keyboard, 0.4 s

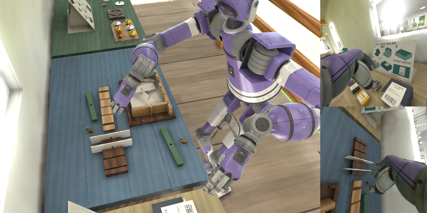R -177 803 844, -40 86 32, -41 15 -90, 26, tips 15 26 124, 23 67 126, 6 68 125, -10 40 66. L 144 720 430, -52 83 -20, 28 39 88, 40, tips 15 -19 125, 23 -74 125, 6 -74 125, -10 -40 66. Base. Camera 946, 0 69 73, 100 0 0

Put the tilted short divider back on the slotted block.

R> r4 w34 i5 e14 l6 L> x1
